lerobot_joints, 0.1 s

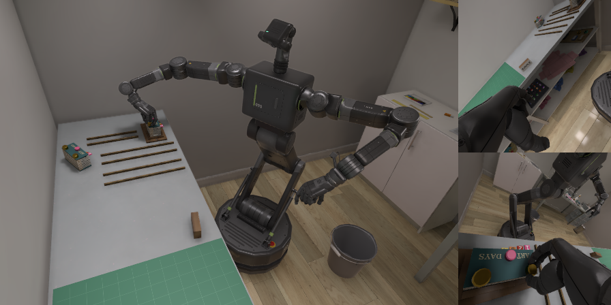R joints 70 78 -84 56 119 -104 -138, 303 -582 919, 0 0 -100, -43 90 0, 19, tips 15 29 124, 24 62 125, 6 63 125, -10 40 62, -21 39 56. L joints 43 100 -59 118 115 -42 -44, 327 377 967, 0 0 -100, -64 77 0, 52, tips 15 -1 124, 15 -93 125, 6 -44 74, -9 -40 66, -21 -39 60. Torso joints 337. Base. Camera 1196 576 1811, -66 -45 -61, -60 80 6
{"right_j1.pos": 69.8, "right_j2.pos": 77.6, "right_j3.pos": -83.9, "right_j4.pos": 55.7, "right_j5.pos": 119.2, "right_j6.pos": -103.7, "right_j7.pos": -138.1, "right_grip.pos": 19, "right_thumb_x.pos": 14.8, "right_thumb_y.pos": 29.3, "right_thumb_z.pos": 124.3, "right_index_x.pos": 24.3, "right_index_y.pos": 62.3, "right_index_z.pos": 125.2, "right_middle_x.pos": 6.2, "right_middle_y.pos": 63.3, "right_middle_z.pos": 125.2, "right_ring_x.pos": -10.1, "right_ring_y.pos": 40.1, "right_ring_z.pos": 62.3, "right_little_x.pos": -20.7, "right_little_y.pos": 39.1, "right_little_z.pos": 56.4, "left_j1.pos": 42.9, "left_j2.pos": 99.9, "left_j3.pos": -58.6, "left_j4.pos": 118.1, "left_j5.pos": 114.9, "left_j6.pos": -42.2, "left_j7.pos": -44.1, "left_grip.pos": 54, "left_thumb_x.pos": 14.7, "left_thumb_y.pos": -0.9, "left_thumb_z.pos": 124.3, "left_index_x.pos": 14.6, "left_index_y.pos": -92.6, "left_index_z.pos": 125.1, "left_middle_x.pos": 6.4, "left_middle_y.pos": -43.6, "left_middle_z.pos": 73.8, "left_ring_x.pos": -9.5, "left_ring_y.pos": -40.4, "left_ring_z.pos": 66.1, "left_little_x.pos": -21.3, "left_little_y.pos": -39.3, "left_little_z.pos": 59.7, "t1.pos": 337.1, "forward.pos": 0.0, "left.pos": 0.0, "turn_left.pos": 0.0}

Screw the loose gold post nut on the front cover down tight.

{"right_j1.pos": 69.8, "right_j2.pos": 77.7, "right_j3.pos": -83.8, "right_j4.pos": 55.9, "right_j5.pos": 119.4, "right_j6.pos": -103.5, "right_j7.pos": -137.8, "right_grip.pos": 4, "right_thumb_x.pos": 16.0, "right_thumb_y.pos": 40.4, "right_thumb_z.pos": 121.5, "right_index_x.pos": 23.3, "right_index_y.pos": 57.0, "right_index_z.pos": 123.6, "right_middle_x.pos": 6.0, "right_middle_y.pos": 58.9, "right_middle_z.pos": 123.7, "right_ring_x.pos": -10.1, "right_ring_y.pos": 40.1, "right_ring_z.pos": 59.6, "right_little_x.pos": -20.8, "right_little_y.pos": 39.2, "right_little_z.pos": 54.3, "left_j1.pos": 42.9, "left_j2.pos": 99.9, "left_j3.pos": -58.6, "left_j4.pos": 118.1, "left_j5.pos": 114.9, "left_j6.pos": -42.1, "left_j7.pos": -44.1, "left_grip.pos": 55, "left_thumb_x.pos": 15.0, "left_thumb_y.pos": -0.4, "left_thumb_z.pos": 124.4, "left_index_x.pos": 14.6, "left_index_y.pos": -92.6, "left_index_z.pos": 125.1, "left_middle_x.pos": 6.4, "left_middle_y.pos": -43.6, "left_middle_z.pos": 73.9, "left_ring_x.pos": -9.5, "left_ring_y.pos": -40.4, "left_ring_z.pos": 66.2, "left_little_x.pos": -21.1, "left_little_y.pos": -39.3, "left_little_z.pos": 59.8, "t1.pos": 337.1, "forward.pos": 0.1, "left.pos": 0.0, "turn_left.pos": 0.0}
